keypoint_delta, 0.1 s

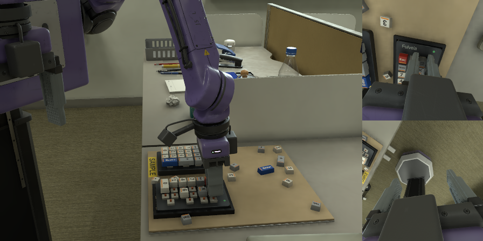R -205 196 420, 0 100 0, -57 0 -82, 94. L 65 420 619, 8 100 1, 10 0 -100, 17. Base. Camera 466, 0 40 91, 100 1 0

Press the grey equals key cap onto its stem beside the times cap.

R500500500 L500500500501501484499501515 B500500500
